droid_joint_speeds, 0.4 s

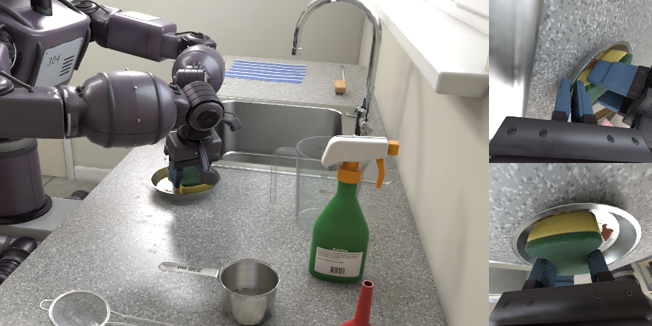R joints 82 80 -58 97 -70 87 86, 656 -320 935, -22 27 -94, -78 -63 0, 44. L joints 106 17 -71 79 -102 56 -86, 642 -263 935, 10 -57 -82, 15 -80 58, 7. Torso joints 140. Camera 888 -1165 1362, -13 90 -41, 99 16 4

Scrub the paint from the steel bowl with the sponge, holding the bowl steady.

[-0.15, 0.26, 0.04, 0.26, 0.06, -0.33, 0.56, 0.56, 0.00, 0.00, 0.00, -0.01, 0.00, 0.00, -0.01, 0.93, 0.000]
